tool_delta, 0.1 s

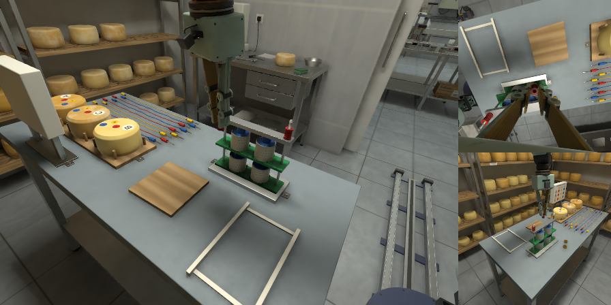R -8 270 566, 10 99 8, -58 -1 82, 20. Base. Camera 496, 3 56 83, 100 -6 0

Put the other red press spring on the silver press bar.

R484511458501499500495 B500500500
